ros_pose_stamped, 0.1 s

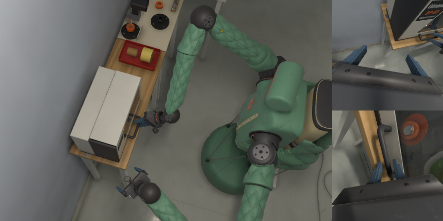R 712 175 23, 78 20 -60, 62 -4 79, 30. L 679 499 156, 57 -30 -77, -47 -88 0, 110. Base. Camera 538 778 1768, 3 -38 -93, -97 -22 6
right_pose: {position: {x: 0.7119, y: 0.1755, z: 0.0232}, orientation: {x: 0.612, y: 0.651, z: 0.379, w: 0.239}}
right_gripper: {position: 0.0298}
left_pose: {position: {x: 0.6786, y: 0.4987, z: 0.1558}, orientation: {x: 0.912, y: -0.228, z: 0.331, w: 0.084}}
left_gripper: {position: 0.1100}
base: {forward: 0.0000, left: 0.0000, turn_left: 0.000}

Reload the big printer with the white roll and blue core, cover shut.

right_pose: {position: {x: 0.6990, y: 0.1731, z: 0.0335}, orientation: {x: 0.612, y: 0.651, z: 0.379, w: 0.239}}
left_pose: {position: {x: 0.6787, y: 0.4987, z: 0.1555}, orientation: {x: 0.912, y: -0.228, z: 0.331, w: 0.084}}
base: {forward: 0.0002, left: 0.0000, turn_left: 0.000}
